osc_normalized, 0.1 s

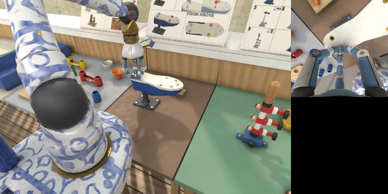R 466 82 167, 0 1 -100, -88 -48 -1, 15, tips 0 -15 145, 14 9 147, -13 9 146. Base. Camera -114 -328 589, 67 42 -61, 49 -87 -7

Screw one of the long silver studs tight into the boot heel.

[0.001, 0.003, 0.000, 0.000, 0.000, 0.321, 0.74, 0.000, 0.000, 0.000, 0.011, 0.010, -0.001, 0.000, 0.000, 0.000, 0.000, 0.000, 0.000]
